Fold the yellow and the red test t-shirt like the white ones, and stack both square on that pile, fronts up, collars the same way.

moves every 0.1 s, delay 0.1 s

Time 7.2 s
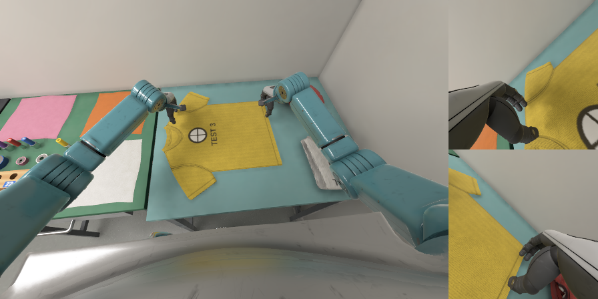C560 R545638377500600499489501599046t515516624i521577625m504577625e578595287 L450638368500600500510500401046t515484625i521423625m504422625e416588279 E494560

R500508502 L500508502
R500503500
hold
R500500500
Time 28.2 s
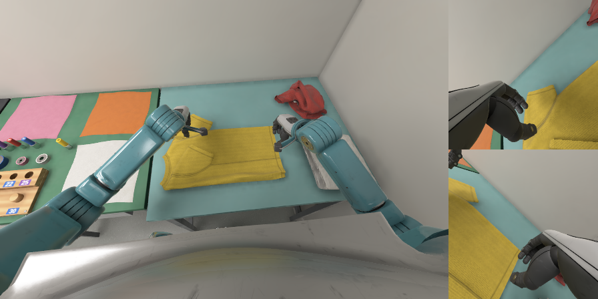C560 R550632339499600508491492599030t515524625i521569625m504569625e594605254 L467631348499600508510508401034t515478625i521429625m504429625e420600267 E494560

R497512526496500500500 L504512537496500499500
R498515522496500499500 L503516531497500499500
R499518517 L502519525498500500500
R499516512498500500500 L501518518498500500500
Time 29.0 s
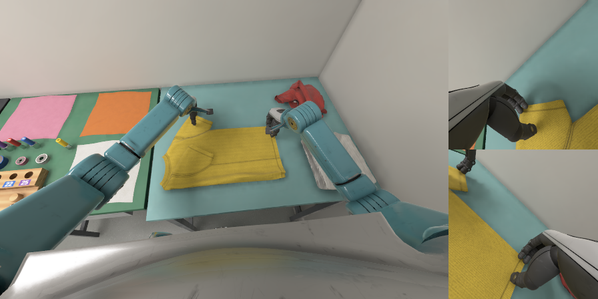C560 R548642353500600500491500600030t515524625i521569625m504569625e587605266 L470642368500600500510500401034t515478625i521429625m504429625e433591281 E494560

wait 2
R500501500 L499501500
R500503501 L499504500
R500505502 L500506500
R500505502 L501506501
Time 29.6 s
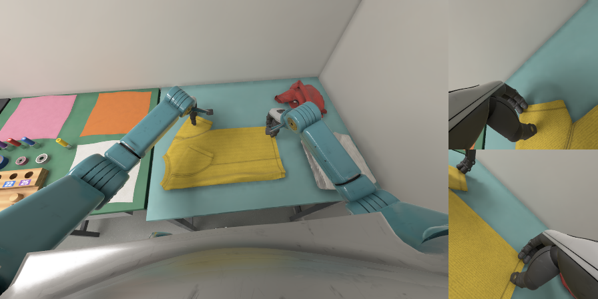C560 R548643353500600500491500600030t515524625i521569625m504569625e587605266 L470642368500600500510500401034t515478625i521429625m504429625e433591281 E494560

R500505501 L501505501
R500504500 L500505500
L499504500
R500502500 L499505500
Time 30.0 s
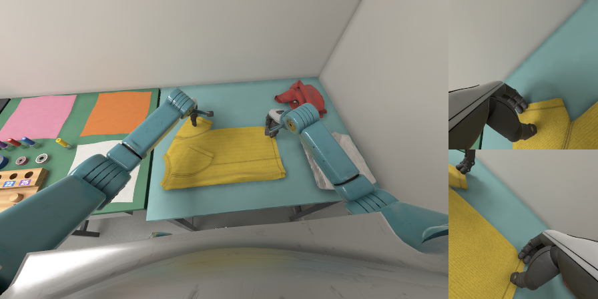C560 R548644353500600500491500600030t515524625i521569625m504569625e586605266 L470644368500600500510500401034t515478625i521429625m504429625e434592281 E494560

hold
R500503500
Rt501500499 Lt501499500
L500504499
Li501499501m500499501
hold
Lm499499501
Rt501507499i500495499m500498500 Lt501496500i500503500m500502500
Rt502520495i500487497m500494498 Lt500494500i500506500m500505500
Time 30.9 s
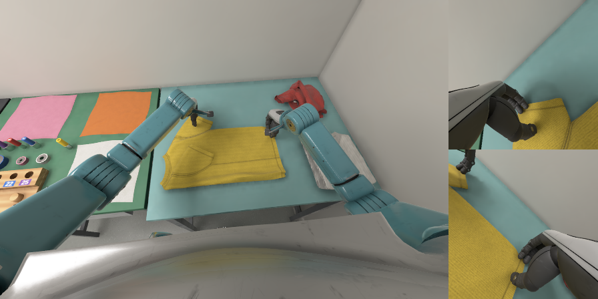C560 R548644354500600500491500600030t515524624i521569625m504569625e586605266 L470644369500600501510501401034t515478624i521429626m504429625e434592282 E494560

R500503498t503532488i499479493m500489496 L499504497m500505500
Rt503532486i499479492m500488496 L499504496t500495500i500506500m500505500
R500501498i499484493m500490497 L499504496t500495500i500506500m500505500
R500501498t503521490i500483493 L500504496t500495500i500506500m500505500
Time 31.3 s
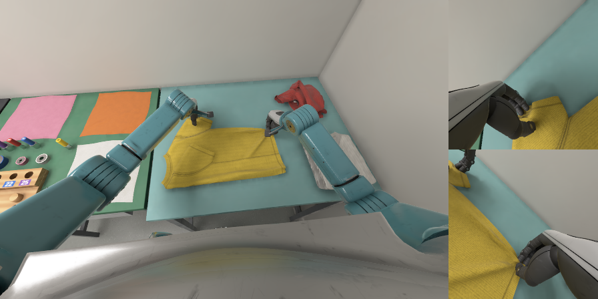C560 R548645353500600500491500600001t516543619i520558622m504559622e586605266 L470644368500600501510501401023t515472625i521435626m504434625e434592281 E494560

R501502497t503522489i500482492m501494498 L500505496t500495500i500506500m500505500
R501503497t503523489i499480492m501494499 L500505496t500495500i500506500m500505500
Rt503523488i497479492m501493499 L500505496t500495500i500506500m500505500
R501503498t504523488i499478491m500493498 L499505496t500495500i500506500m500505500
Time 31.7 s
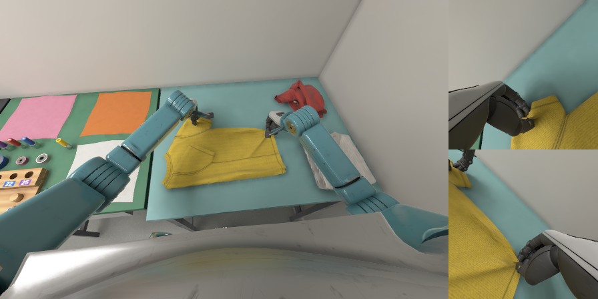C560 R548645352500600501491499600000t516544620i521558623m505555621e587606265 L470644367500600501510501401011t515467625i521442626m504440625e433593280 E494560

R501504497t505525487i500477490m500492498 L499505496t500494500i500507500m500505500
Rt504526486m500491497 Lt500494500i500507499m500505500
Ri496479490 Lt500494500i500507499m500505500
Rt505527485i497478489 Lt500493499i499503499m500506500
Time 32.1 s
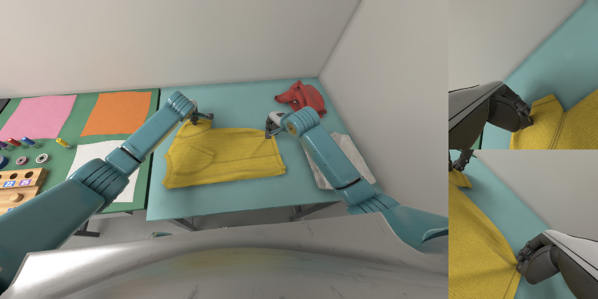C560 R548645351499600501491499600000t515545620i523556624m504554623e587606264 L470644366500600501510501401001t515463625i522447626m504446626e433593280 E494560

Ri497477489m500491496 Lt500497499i499502499m500506500
L499505498t500488496i499508497m500503498
Ri498476489 Lt502473489i498519492m501507495
Rt506528485m501491496 Lt505460479i497527486m501511492
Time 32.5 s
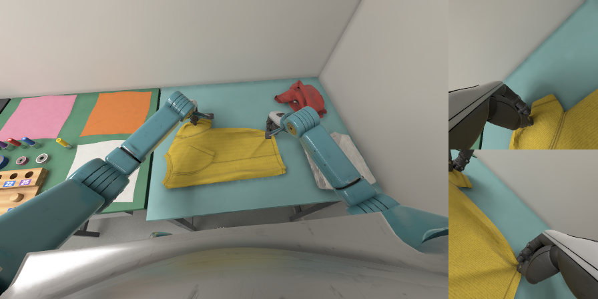C560 R548645351499600501491499600000t514545621i521556624m504553623e587606264 L470644366500600501510501401000t515462626i521447626m504450626e433593280 E494560

Rm501491495 Lt505457476i496530484m501513492
Rt506529484i497476488m501490495
hold
Rm502489495
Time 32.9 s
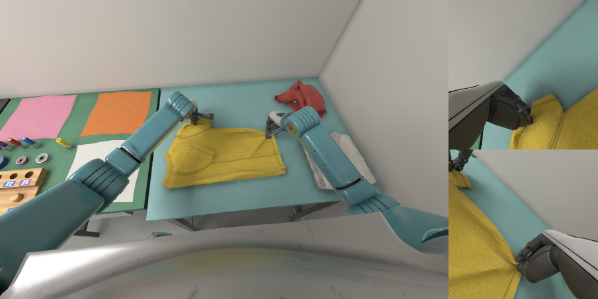C560 R549645351500600501491499600000t513545621i522555625m503553624e587606264 L470644366500600501510501401000t516461625i522448626m504452624e433593280 E494560

Lt505457476
hold
Rt507529484i497476487
hold
Rm502488494
hold
Ri497475487
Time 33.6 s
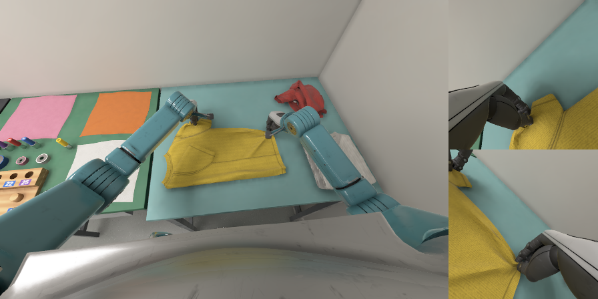C560 R549644351500600501491499600000t514546621i522554625m505554625e587606264 L470644366500600501510501401000t516461625i522448626m504452624e433593280 E494560

hold
Rm499487493
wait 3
R501505499t506528484 L500502497
R501504499 L500498494
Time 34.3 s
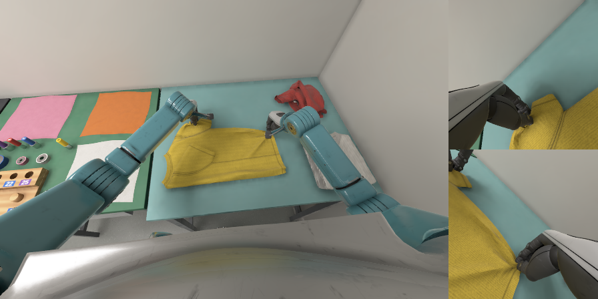C560 R548644351500600501491499600000t514547621i522554625m505554625e587606264 L470644366500600501510501401000t516461625i522448626m504452624e433593280 E494560

R501502498500500500500 L500493491
R501500497i497474487 L500487490501500500500
R501499497501499500500 L501484487502501500500
R500497497502499500500 L501482485503500500500
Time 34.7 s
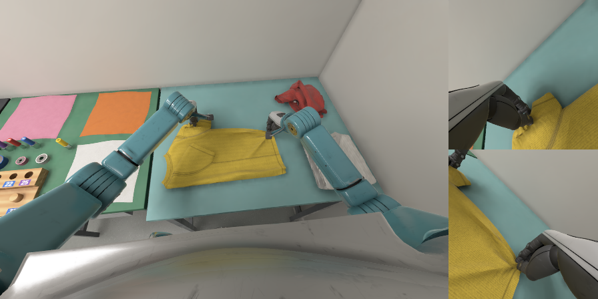C560 R549644351500600501490499600000t514547621i522555625m505554625e588606263 L470642363500600500510500401000t516461625i522448626m504452624e431595277 E494560

R500496497503500500500i497474486m500486492 L501483484503500500500m501510494
R500495497504500500500t506529483 L502483484503500500500
R500495497504500500500 L502483483503500501500
R501495497504500500500 L502483483504500501500
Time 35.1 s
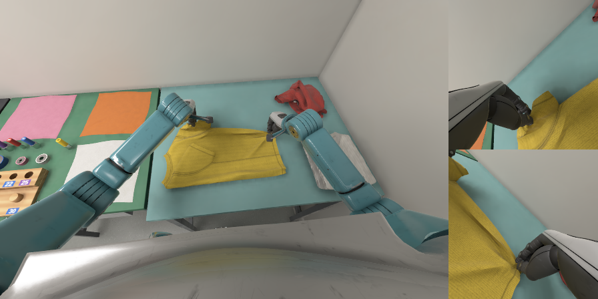C560 R549643349500600505490495599000t514547621i522554626m504554625e589606261 L471634356500600506510505401000t516461625i522448626m504453624e426597273 E494560

R501495497504500501500 L502484483505500501500
R500495496505500501500 L502484482505500500500
R500495496506500500500 L502484482506500500500
R501496495506500500500 L502485482507500501500
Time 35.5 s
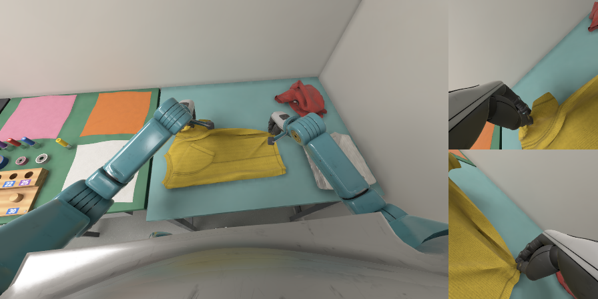C560 R549640348499599511490489599000t514547621i522554626m504554625e590606257 L472627349499599513510513401000t516461625i522448626m504453624e423600269 E494560

R501496496507500501500 L502486481508500501500e490504488
R501497495507500501500 L502488480509500501500
R500498495508500501500 L502492478509500501500
R500499494509500501500 L502496477509500501500
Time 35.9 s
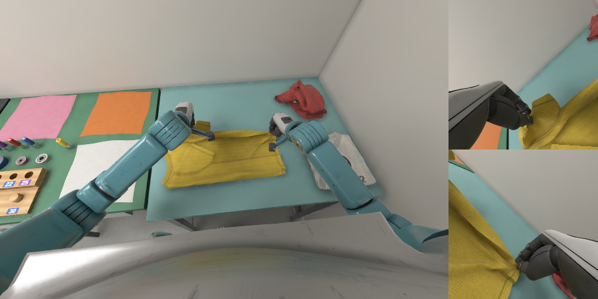C560 R549639347498598521490479597000t514547621i521554626m504554625e591607252 L472621342498597524510524403000t516461625i522448626m504453624e420602264 E494560

R500500494509500501500 L503503477509500501500
R501500493508500501500 L502509478509500501500
R501501494507500501500 L502514479508500501500
R501501494507500501500 L502516481507500501500
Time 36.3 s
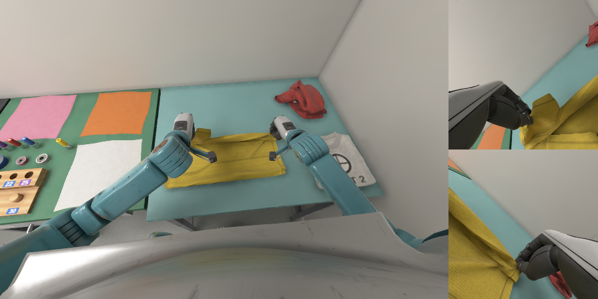C560 R549638345497595532490467594000t514547621i521554626m504554625e591608244 L473621333497593537509537407000t516461625i522448626m504453624e417605254 E494560

R500501494507501501500 L503517482506500501500e495504481
R500501494506500500500 L503517482505500501500e495503483
R501501495505500500500 L502517482504500500500
R501502496504500500500 L502517483503500500500
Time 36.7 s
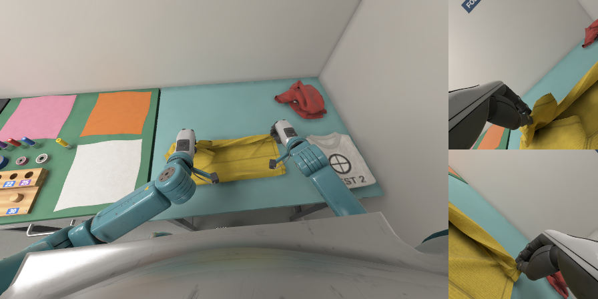C560 R549638343496591541490458590000t514547621i521554626m504554625e590609237 L474627325495589545509545411000t516461625i522448626m504453624e415607246 E494560

R501503495504500501500 L502517483
R500504495504500501500 L502517484502500501500
R500504496503500500500 L502517485
R501503497502500500500 L502515488
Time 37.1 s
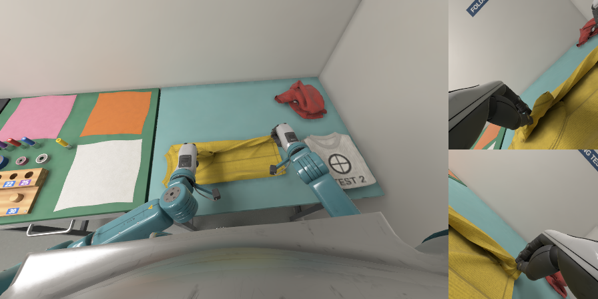C560 R550639341495588547491453588000t514547621i521554626m504554626e588609233 L475634318495587548508549413000t516461625i522448626m504453624e414609239 E494560

R501503498 L501512491
R500502498501501500500 L501509493
R500501499 L500505496
hold
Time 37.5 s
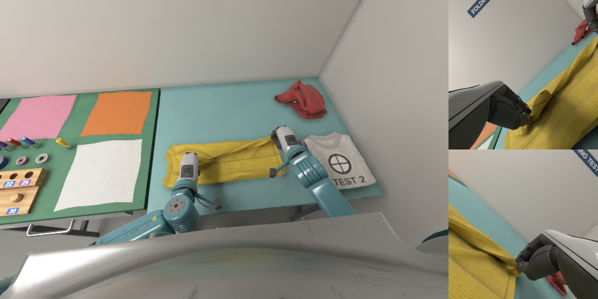C560 R550640340495587548491451587000t514547621i521554626m504554626e587609230 L475639314495587549508549413000t516461625i522448626m504453624e414609235 E494560

hold
hold
hold
R500500498
R500500496 L501500499501500499500
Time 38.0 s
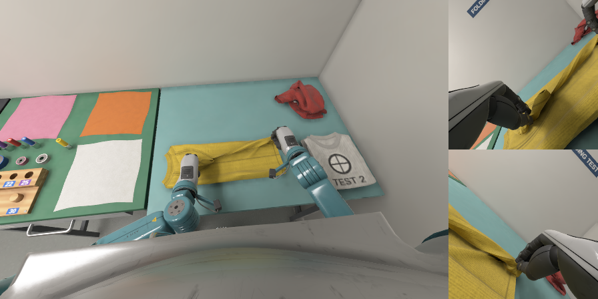C560 R550640340496587549491451587000t514547621i521554626m504554626e587609230 L475640314495587549508549413000t516461625i522448626m504453624e414609235 E494560

R501499494501499501500 L501499498
R501499493 L500499497501500500500
R501499493 L500499498
R501499495 L500500498
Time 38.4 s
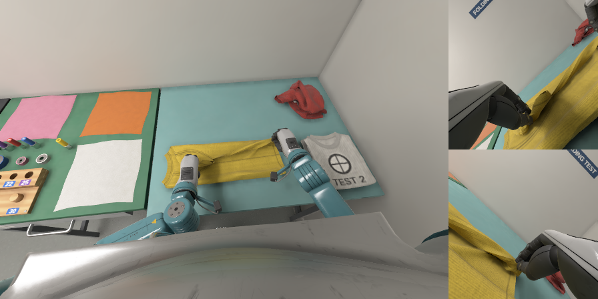C560 R550640337494587549491450586000t514547621i521554626m504554626e587609228 L476640313495587550509550414000t516461625i522448626m504453624e414609234 E494560

R501500497
hold
R500500500
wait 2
Rt505524486i498478488m501488493 L500499500499500500500t504462480i496526487m501507496
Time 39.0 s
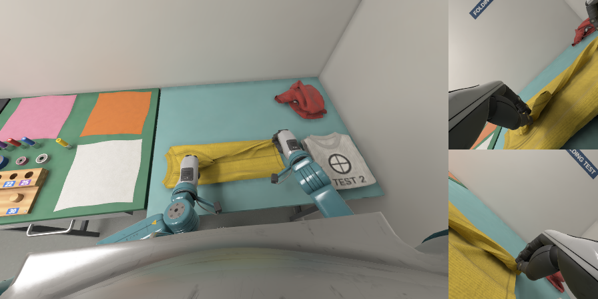C560 R550640336494587549491450586000t514547621i521554626m504554626e588608226 L476640313495587550509550414000t516461625i522448626m504453624e414609234 E494560

R500500500499501499500t503506496i499492495m500499497 L501498500498500500500t502482491i498509495m501495499
R500499500496501499500t501484502i500510499m499512499 L501498500497500499500t500507498i499488500m501486500
R500499499494501499500t501476503i500516500m499515500 L500499499496500499500t499516499i499483500m501482501
R500500498492500499500t502473504i499517501m500515501e513497512 L500500499494500500500t500520500i500481499m500480502
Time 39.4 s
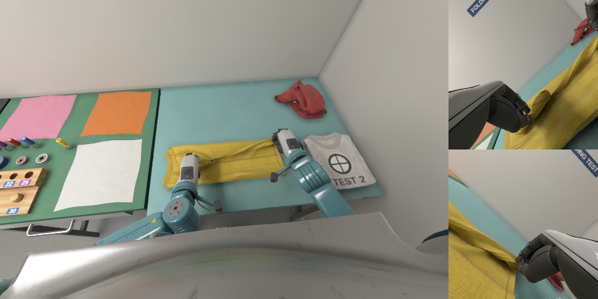C560 R550640336496588546491453588003t514542622i521558624m504560624e588608227 L476639312496588547509547412003t515461623i521443626m504444623e414609234 E494560

R500501496491500499500t501485502i500510501m500508501 L500500498493500500500t500513501i500489499m500487502
R501501495490500500500t500495500i500503500m500502500 L501499496493500499500t500504500i500497499m500494501e500499505
R500501493490500500500t500501500i500499500 L500499494493500499500
R500500492490500499500 L500500492493500499500t500499500m500501500
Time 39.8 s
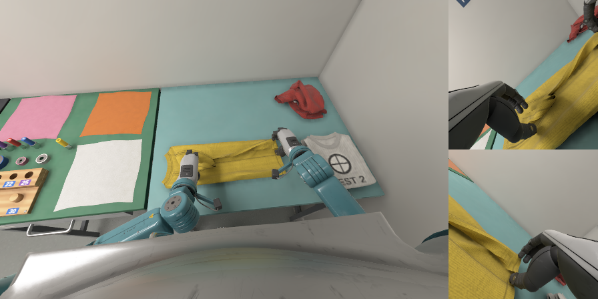C560 R550640334497594535491465593034t515522624i521571625m504571625e592607232 L476639311497592538509539408034t515477624i521429625m504429625e414609235 E494560

R501501490490500499500 L501500490493500499500
R502501489491500499500 L502499488493500500500
R501500488493500499500 L502498487494500500500
R501499487495500499500 L501497486496500500500
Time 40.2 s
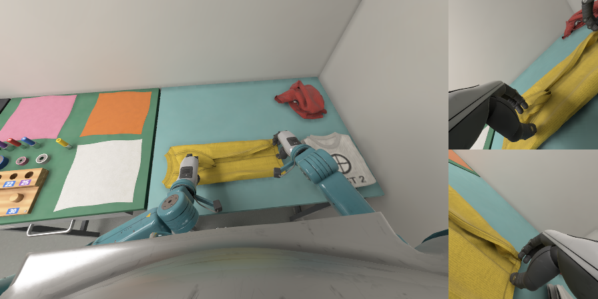C560 R551641329498598522491478597032t515523624i521570625m504571625e595606234 L476639306497596529509529405032t515477624i521429625m504430625e415609235 E494560

R501498486496499500500 L501497487497500500500
R502496486 L501498491
R501494488 L501499496
R501495493
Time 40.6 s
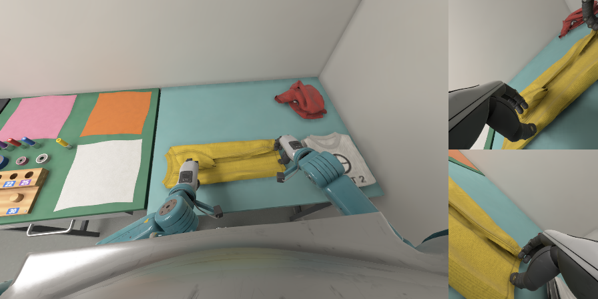C560 R551640323498598518490482598032t515523624i521570625m504571625e597605232 L477638302497597526509526404032t515477624i521429625m504430625e415610233 E494560

hold
R500500500
hold
hold
R500497500499498499500t500496500i500504500m500504500 L500495504499502500500t500504500i500496500m500496500
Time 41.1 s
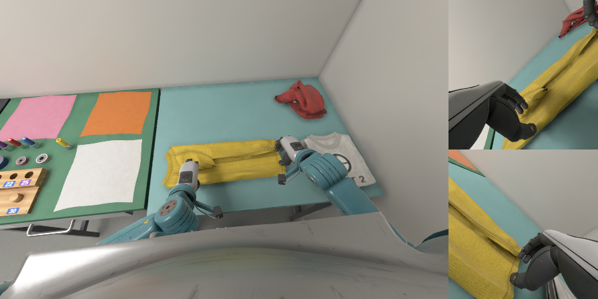C560 R551639322498598518490482598032t515523624i521570625m504571625e597604231 L477638301497597526509526404032t515477624i521429625m504430625e415610233 E494560

R501493500498495498500 L501490507497505500500
R501488500497492498500m500503500 L502484512495508501500
R501486499496490498500 L504481515494511502500e498495528
R502485499495487498500 L507479518494513502500e498493533
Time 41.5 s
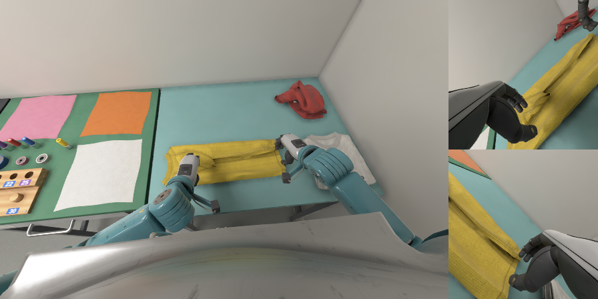C560 R552635322499599514482486597039t515520624i521574625m504574625e601603234 L477633305498598521501521402040t515480624i521426625m504426625e414609237 E494560

R502487498495485498500 L508481519494515502500
R501490498496484498500 L511487519494516502500
R500493497497483499500 L513493518495516501500
R500496497497483499500 L516496517496516500500
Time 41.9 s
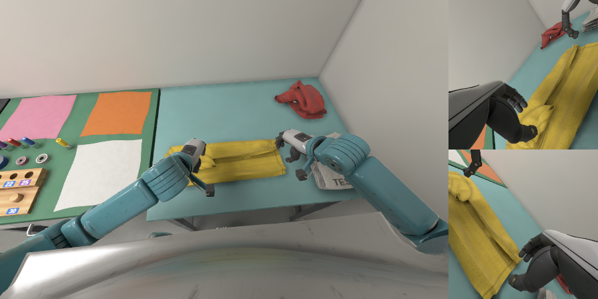C560 R552630321500600508461492592040t515520624i521574625m504574625e610596241 L481627312499599513479512403040t515481624i521425625m504426625e414606250 E494560

R501496497498483499500 L518497517496516500500
R500497496498483499500 L520498517496515501500
R500497496498483499500 L522498516497515501500
R500498496498483500500 L525498515497515500500
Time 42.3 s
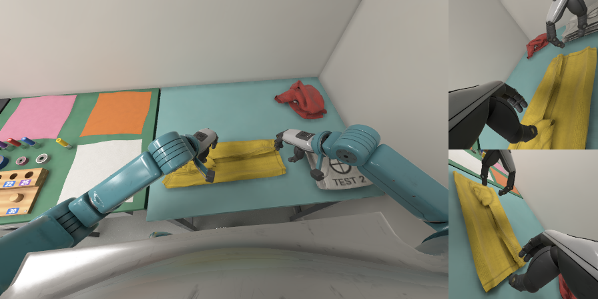C560 R552629319500600505439496579040t515520624i521574625m504574625e618588246 L489626319500600507458506409040t515481624i521425625m504426625e416602260 E494560

R500498496498483500500 L526498515497515500500
R500499495498483499500 L527499515497515500500
R499498495498483499500 L529499515498516500500
R499499495498483500500 L530499514498516500500
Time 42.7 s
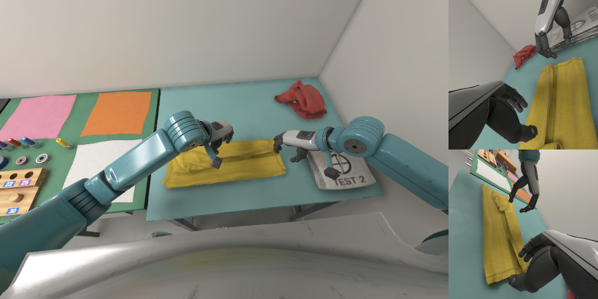C560 R552628317500600502422499562040t515520624i521574625m504574625e622581251 L500625325500600503439502421040t515481624i521425625m504426625e423599270 E494560

R499499495499483500500 L531499513498515500500
R499499496499483500500 L532499513499515500500
R498499495499483500500 L534499513500516500500
R498500495499483500500 L534500511500517500500
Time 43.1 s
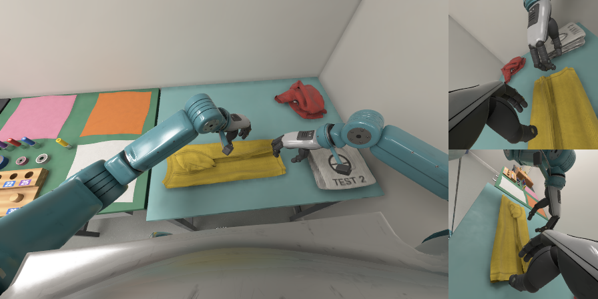C560 R552628315500600501409500541040t515520624i521574625m504574625e624578255 L514625330500600500423500436040t515481624i521425625m504426625e432594279 E494560

R497502495500483500500 L535502510500517500500e528483517
R496504496500484500500 L536504509500516499500e527478519
R495506496500484500500 L537507508500515499500e528474519
R495508496500486500500 L535511508500514500500e532473516
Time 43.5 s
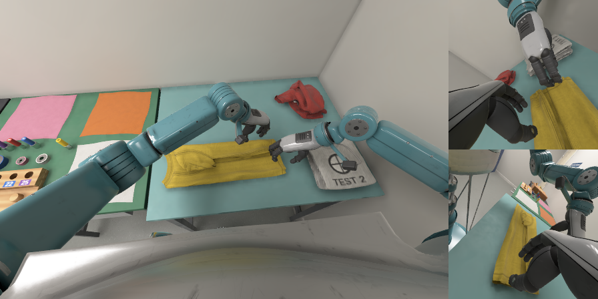C560 R550629313500600500402500518040t515520624i521574625m504574625e623578259 L529626334500600500410500457040t515481624i521425625m504426625e444586287 E494560

R495510496500489500500 L533515507500511500500e535475510
R495515498500493500500 L528519506500506500500e533481504
R495518499 L521521504e529487500
R497518500 L512520503e521493498
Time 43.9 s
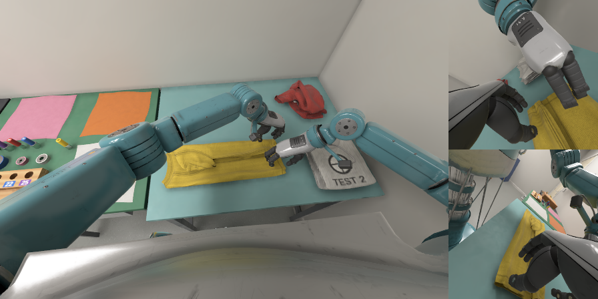C560 R548634312500600500400500504040t515520624i521574625m504574625e620581261 L541633337500600500405500469040t515481624i521425625m504426625e458575291 E494560

R498514500 L507515502501500499500e513495498
R499508499 L503509501
hold
hold
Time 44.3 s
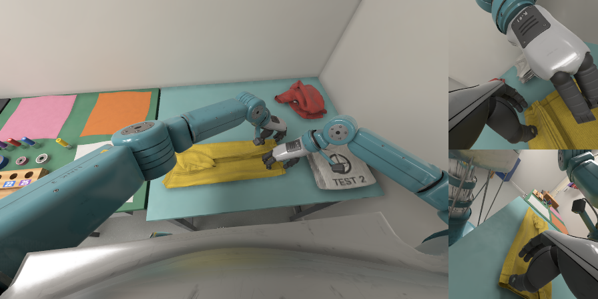C560 R547639312500600500400500504040t515520624i521574625m504574625e618584260 L544638338500600500405501469040t515481624i521425625m504426625e465573291 E494560

hold
R499502501 L499503498
R498506501 L498508497
R498509501 L498511496
R498510501 L497512496
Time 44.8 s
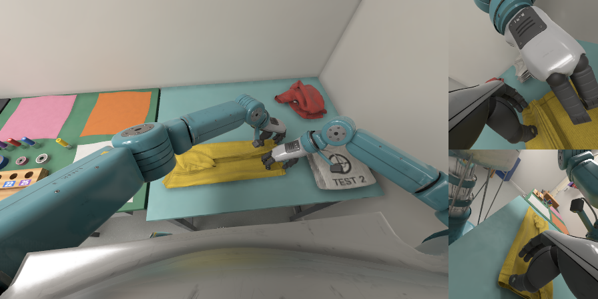C560 R547640312500600501400500504040t515520624i521574625m504574625e617585260 L544640337501600500405501469040t515481624i521425625m504426625e464574290 E494560

R498509501 L498510496
R499506501 L499507498
R500504501 L500504500
R500503500 L500504500
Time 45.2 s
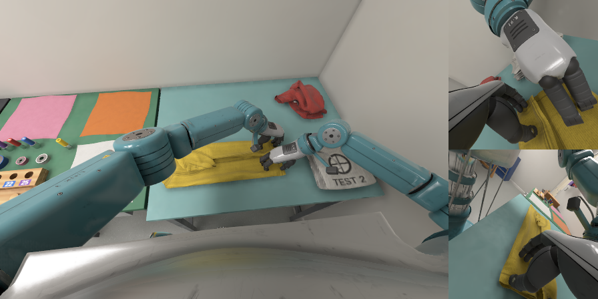C560 R546643312500600500400500504040t515520624i521574625m504574625e616586260 L543644336501600500405501469040t515481624i521425625m504426625e464576289 E494560

R500503500 L499504500
L499504500
Rt499500500
Lm499500500
Rt499499500 L499503500
Li500500501
Ri500501500 Lt501500501
